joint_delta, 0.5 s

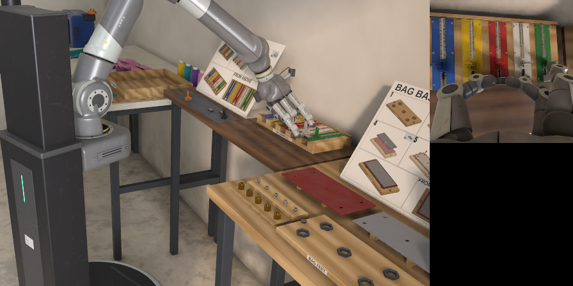R joints 4 24 -37 108 24 29 47, 582 -375 903, 39 -31 -87, -44 -89 12, 16, tips 0 -22 158, 30 99 174, 0 17 160, -30 99 174. Torso joints 620. Camera -727 -1152 1406, 72 59 -37, 65 -76 5

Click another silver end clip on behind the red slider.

R516508518503519486485485t500505497i500498501m500492496r500497501
